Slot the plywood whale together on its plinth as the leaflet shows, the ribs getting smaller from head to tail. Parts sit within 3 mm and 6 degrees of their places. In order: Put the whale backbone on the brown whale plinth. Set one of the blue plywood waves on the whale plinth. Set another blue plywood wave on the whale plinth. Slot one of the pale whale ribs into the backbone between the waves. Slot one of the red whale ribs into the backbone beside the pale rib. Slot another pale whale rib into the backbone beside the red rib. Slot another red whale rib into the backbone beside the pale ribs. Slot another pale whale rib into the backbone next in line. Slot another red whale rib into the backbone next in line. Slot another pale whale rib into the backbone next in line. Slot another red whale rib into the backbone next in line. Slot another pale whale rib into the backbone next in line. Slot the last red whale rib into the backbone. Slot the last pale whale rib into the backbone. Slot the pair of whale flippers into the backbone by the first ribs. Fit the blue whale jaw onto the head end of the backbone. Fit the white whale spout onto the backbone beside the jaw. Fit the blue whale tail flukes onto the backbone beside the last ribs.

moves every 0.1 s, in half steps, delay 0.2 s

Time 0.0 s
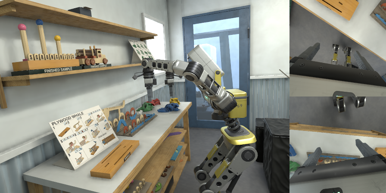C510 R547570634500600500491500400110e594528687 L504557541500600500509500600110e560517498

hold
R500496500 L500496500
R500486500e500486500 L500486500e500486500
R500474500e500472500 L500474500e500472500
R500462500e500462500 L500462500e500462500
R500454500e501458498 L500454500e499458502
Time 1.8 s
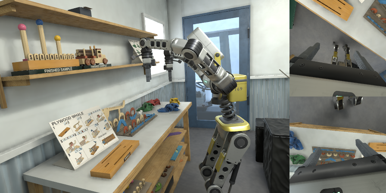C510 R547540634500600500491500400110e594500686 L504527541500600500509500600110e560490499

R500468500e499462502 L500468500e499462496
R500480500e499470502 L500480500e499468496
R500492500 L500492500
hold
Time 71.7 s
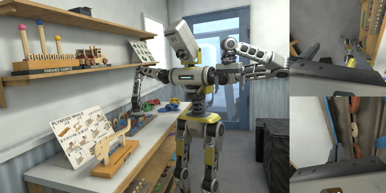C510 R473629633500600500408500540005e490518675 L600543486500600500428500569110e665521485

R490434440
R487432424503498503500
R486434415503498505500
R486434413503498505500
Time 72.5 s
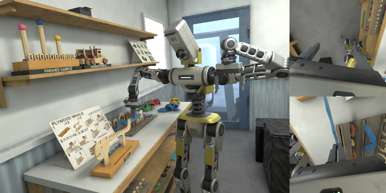C510 R469602607495600502408494538005e486523672 L600543486500600500428500569110e665521485

R489438412503498505500
R488442410503498505500e441550403
R487458405502498507500
R489474399502498507500
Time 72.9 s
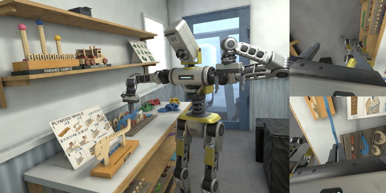C510 R466588588491600503407490537005e473536658 L600543486500600500428500569110e665521485

R493488394502498507500e465514381
R491496392502498507500e473484384
R491500392502498507500e481468391
R491502392502498507500e491464394
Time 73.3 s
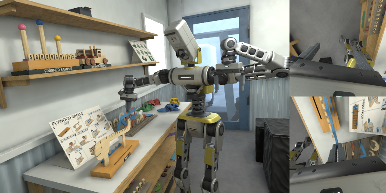C510 R464581566487599505408486535005e463543633 L600543486500600500428500569110e665521485

R492504390500498506500e501476393
R494508391500496506500e511492396
R496522396500496506500
R496538402500498506500
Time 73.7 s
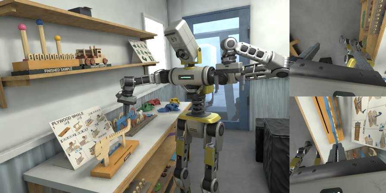C510 R462581543482598507408480534005e461537609 L600543486500600500428500569110e665521485

R496564417500498506500
R497584434501498504500
R498600455499498502500
R499606470
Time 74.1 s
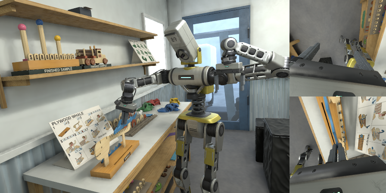C510 R461589522477597508409475532005e466539589 L600543486500600500428500569110e665521485

R499602483
R499590491
R499568496
R501546498499500502500
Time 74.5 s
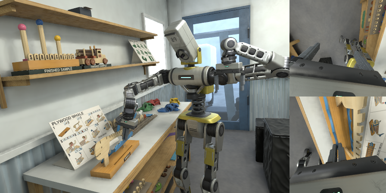C510 R461610514476597509409474531005e472548581 L600543486500600500428500569110e665521485

R500522500
hold
hold
hold
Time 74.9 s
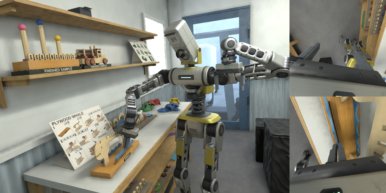C510 R461620513475596508409474532005e474553580 L600543486500600500428500569110e665521485

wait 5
R493508502501500498500
R487516502503500499500
R487520502503500499500
R493516502
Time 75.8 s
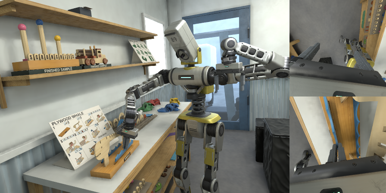C510 R460621514476597509409474531005e474553580 L600543486500600500428500569110e665521485

R497512503
R498508499
R497506495
R498504493
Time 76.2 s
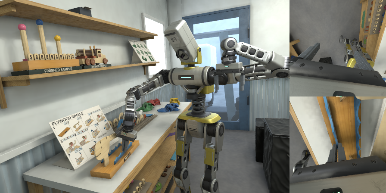C510 R459625514476597509408474531005e475554579 L600543486500600500428500569110e665521485

R499504496500500500500
R499506496497500501500
R501506496496500501500
R503508497
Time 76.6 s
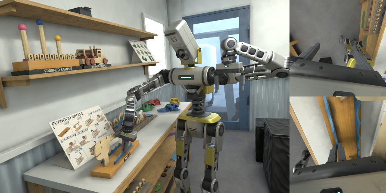C510 R459625514476597509409474531005e476555578 L601543486500600500428500569110e665521485

R505508497496498499500
R507508498
R509508499497500497500
R507508498
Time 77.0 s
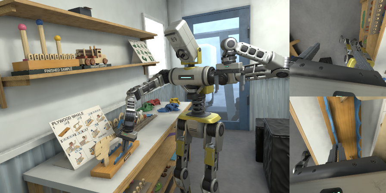C510 R459625514475597508409474531005e475555579 L601543486500600500428500569110e665521485

R503508499498500493500
R498506499
hold
hold
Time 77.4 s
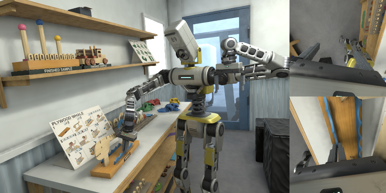C510 R459625514477597507408476532005e475555580 L601543486500600500428500569110e665521485

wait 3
R500502500502500501500
R500498500503500503500
R499496502508500502500
R499496504508500502500
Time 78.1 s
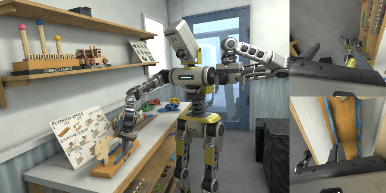C510 R459625514477597507408476532005e475555580 L600543486500600500428500569110e665521485

R499500504506500502500
R499504504
R498506499
R497506497
